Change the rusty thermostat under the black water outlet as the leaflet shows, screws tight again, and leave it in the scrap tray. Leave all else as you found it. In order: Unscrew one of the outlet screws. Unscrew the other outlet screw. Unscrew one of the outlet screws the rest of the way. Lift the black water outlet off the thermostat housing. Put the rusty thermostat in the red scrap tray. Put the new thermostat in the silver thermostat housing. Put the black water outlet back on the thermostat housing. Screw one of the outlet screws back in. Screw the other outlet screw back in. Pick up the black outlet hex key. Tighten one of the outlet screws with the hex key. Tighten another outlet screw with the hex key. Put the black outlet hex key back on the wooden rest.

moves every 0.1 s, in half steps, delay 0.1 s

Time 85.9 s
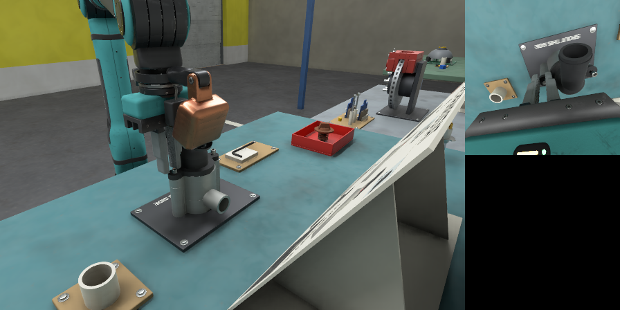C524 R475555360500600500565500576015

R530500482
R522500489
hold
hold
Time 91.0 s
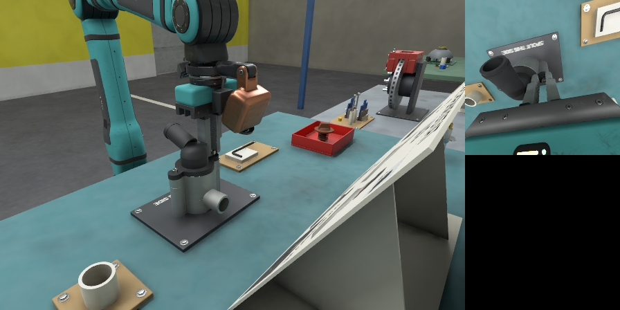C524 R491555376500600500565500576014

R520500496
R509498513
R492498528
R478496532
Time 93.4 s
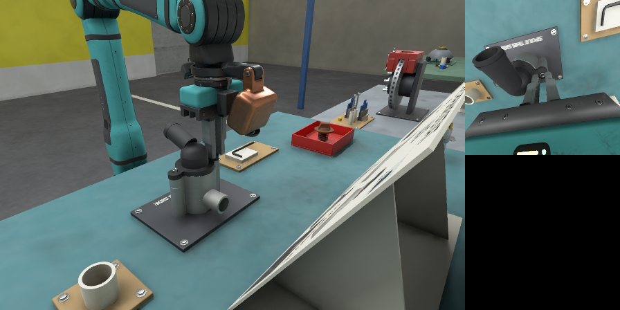C524 R493555375500600501565500576013

R497498524
R481498533
R471498530
R469498522
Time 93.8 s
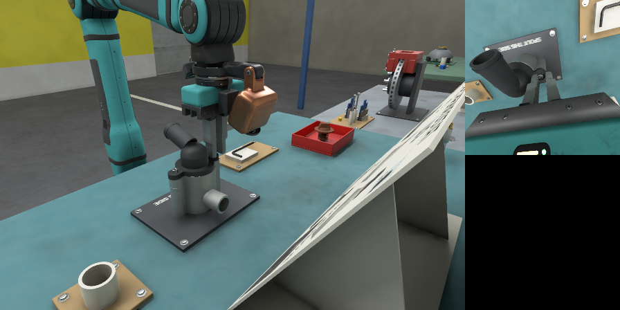C524 R492555377500600499565501576015

R478498506
R490498488
R508498475
R523498472
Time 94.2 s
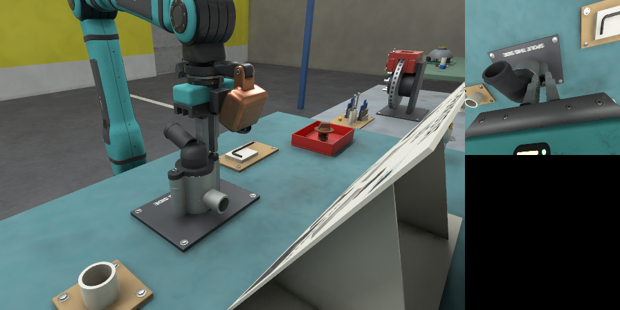C524 R489555378500600500565500576014

R530498477
R526498488
R514498507
R498498523
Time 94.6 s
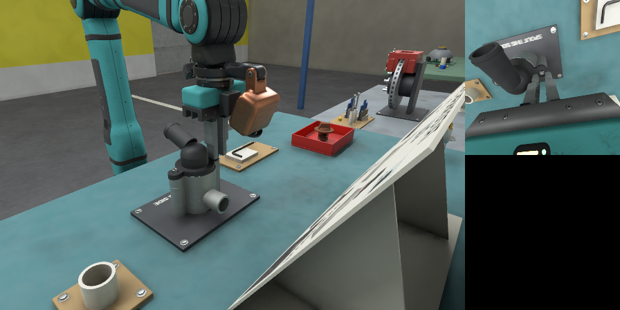C524 R494555374500600500565500576013

R482498531
R471498531
R470498523
R474498509
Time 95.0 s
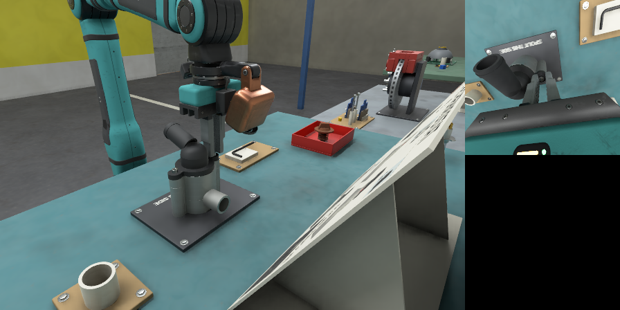C524 R491555378500600499565501576014

R489498491
R506498476
R521498472
R530498474
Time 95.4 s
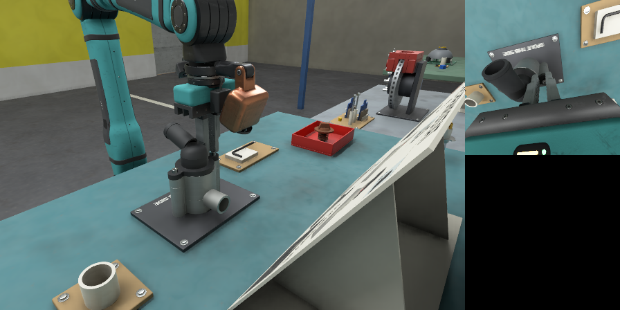C524 R490555377500600500565500576014

R528500487
R518498503
R501498520
R486496530
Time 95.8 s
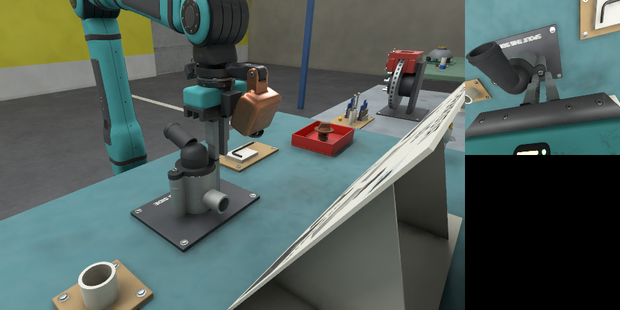C524 R494556375500600500565500576013

R471498530
R467498526
R474498512
R485498495
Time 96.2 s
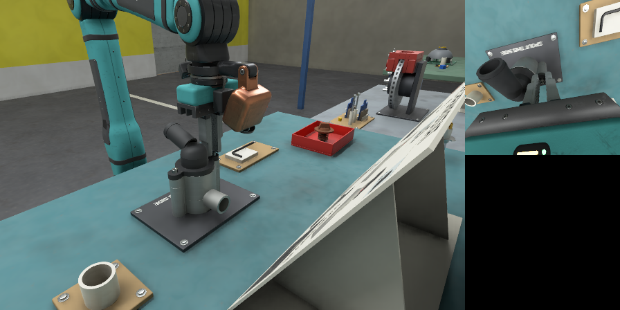C524 R490556378500600499565501576013

R503498479
R519498470
R529498475
R530500480
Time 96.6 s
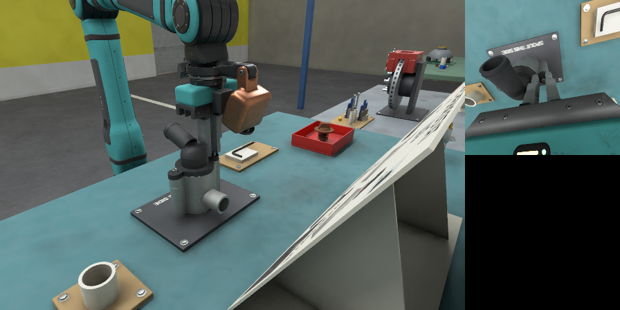C524 R491555376500600501565499576014

R521498490
hold
R504498502
hold
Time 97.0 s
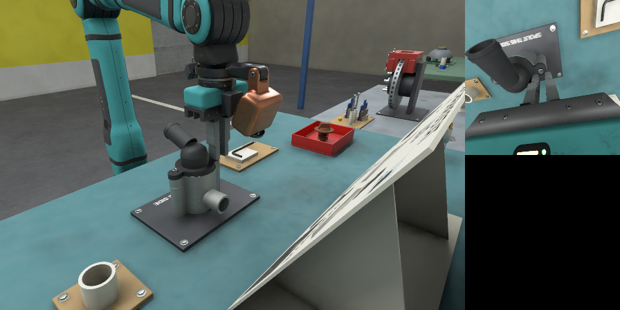C524 R495555374500600500565500576013

hold
hold
hold
R500496500
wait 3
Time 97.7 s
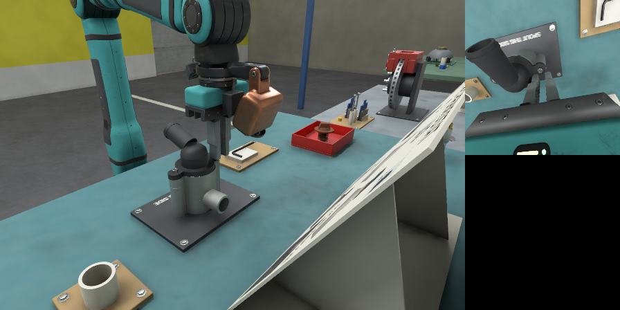C524 R495555374500600500565500576013

hold
R498486501
R498468501
R500434503500502500500
R502408511499508498500
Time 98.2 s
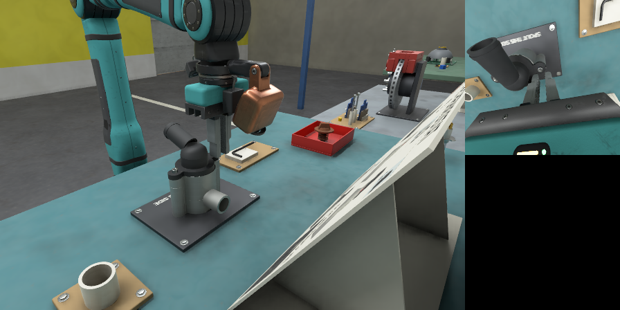C524 R495554374500600500565500576013

R510406545499532498500
R516422582497558497500
R525452615499584496500
R528476633498598493500
